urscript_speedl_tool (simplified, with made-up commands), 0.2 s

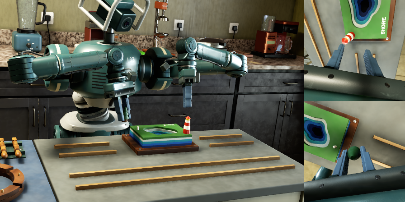R -60 427 1438, 26 95 -18, -57 0 -82, 27. L 159 385 1518, 9 95 -29, -3 30 95, 46. Base. Camera 537, 2 25 97, 100 -8 0

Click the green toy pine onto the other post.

right: speedl(in_tool([-0.002, -0.163, -0.004, 0.15, -0.01, -0.39]), a=5)
right: rq_move(215)
left: speedl(in_tool([0.003, -0.001, 0.000, -0.02, 0.00, -0.02]), a=5)
left: rq_move(149)
set_base([0.000, 0.000, 0.00])
